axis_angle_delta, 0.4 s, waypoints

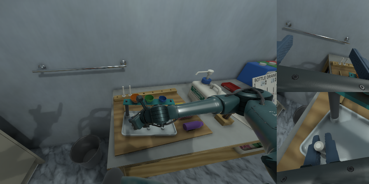R 450 -55 88, 55 43 -72, 61 -79 0, 10. L 322 315 525, 98 -11 -17, -10 -99 7, 110. Base. Head -12 36. Camera 114 -18 514, 79 -17 -59, -21 -98 0

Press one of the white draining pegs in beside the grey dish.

right position: 0.0 0.0 -1.3; rotation: 0.02 0.95 -0.32 0.2; gripper: 0.0
left position: 0.1 0.0 0.0
base: 0.0 0.0 0.0
